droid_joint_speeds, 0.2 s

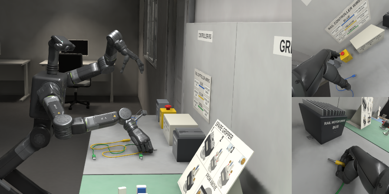R joints 46 63 -34 92 31 -75 92, 571 -515 856, 36 10 -93, 39 -92 5, 1, tips 18 34 106, 18 57 108, 6 43 65, -10 40 59, -21 40 53. L joints 116 -1 -56 72 61 -114 61, 502 -50 1210, 0 0 -100, -100 0 0, 96, tips 15 12 123, 21 -106 124, 4 -106 125, -13 -107 122, -28 -104 102. Torso joints 224. Base. Camera 386 -2470 1484, 8 98 -17, 100 -8 2

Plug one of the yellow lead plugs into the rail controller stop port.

[0.03, 0.01, 0.01, 0.02, 0.02, -0.04, -0.02, 1.00, 0.005, 0.034, -0.020, 0.007, -0.033, -0.023, 0.000, 0.005, 0.002, 0.000, 0.000, 0.000, 0.000, 0.000, 0.000, 0.00, 0.00, 0.00, 0.00, 0.00, 0.00, 0.00, 0.00, 0.000, 0.000, 0.000, 0.000, 0.000, 0.000, 0.000, 0.000, 0.000, 0.000, 0.000, 0.000, 0.000, 0.000, 0.000, 0.000, 0.000, 0.000, 0.00]
